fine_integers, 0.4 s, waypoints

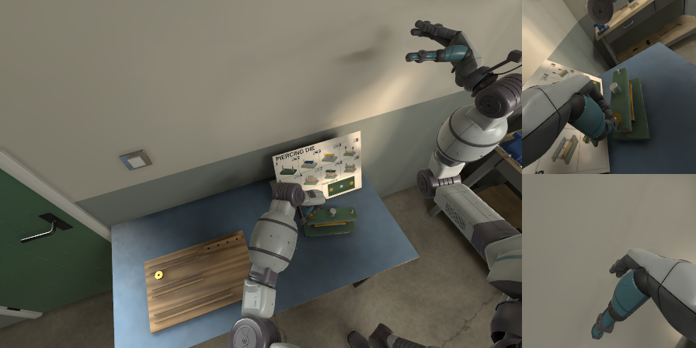R 622 -470 741, 93 36 0, 36 -93 6, 119, tips 21 -14 152, 30 130 154, 6 130 155. L 634 -152 137, 1 -1 -100, 28 96 -1, 0, tips 27 -44 151, 24 -72 153, 9 -56 79. Base. Camera 418 318 1156, 41 -37 -83, -71 -71 -3
62206,-46980,74056,-20390,-4333,-20514,11900,2141,-1360,15191,2993,12963,15359,580,13030,15450,63357,-15194,13685,4439,31011,-128,0,2742,-4450,15087,2442,-7164,15274,908,-5617,7876,0,0,0

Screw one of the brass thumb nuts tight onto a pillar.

62204,-47019,74111,-20290,-4446,-20457,11900,2125,-1353,15192,2996,12954,15362,572,13023,15453,63079,-14976,13070,5904,30835,-19,0,2191,-4262,15103,2441,-6969,15224,907,-5616,7814,-36,-23,-1
